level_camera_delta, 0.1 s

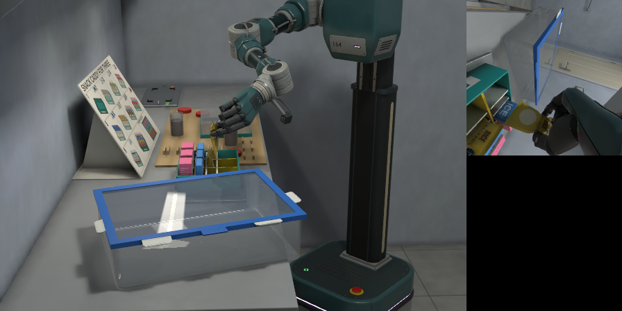R -51 475 1548, -89 45 -4, 6 2 -100, 15, tips 16 26 124, 15 68 125, 7 43 73, -10 40 65, -21 39 59. Base. Camera 644, -1 33 94, 100 2 0

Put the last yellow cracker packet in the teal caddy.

R502518483498503502499t500501500i500499500m500500500r500500500l500500500 B500500500
